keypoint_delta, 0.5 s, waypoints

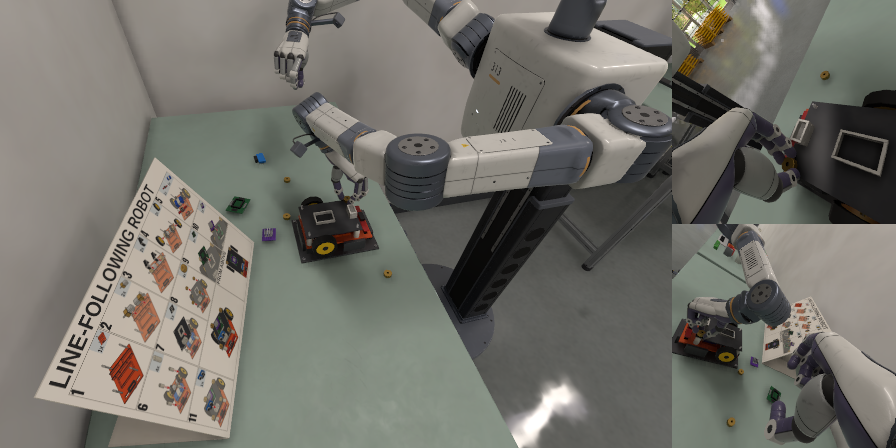R -84 400 837, -4 94 -34, -12 -34 -93, 27, tips 17 18 106, 16 76 107, 6 44 74, -10 40 66, -22 39 59. L 53 572 623, 0 100 0, -90 0 43, 11, tips 16 -31 124, 23 -57 125, 6 -58 125, -11 -43 56, -22 -41 51. Base. Camera 657, 3 73 68, 100 -4 0

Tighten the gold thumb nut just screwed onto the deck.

R500500501500500500500500500t500500500m500500500r500500500l501500500 L500500501487499506512499495t500507500i500490500m500491500r500501502l500501501 B500500500
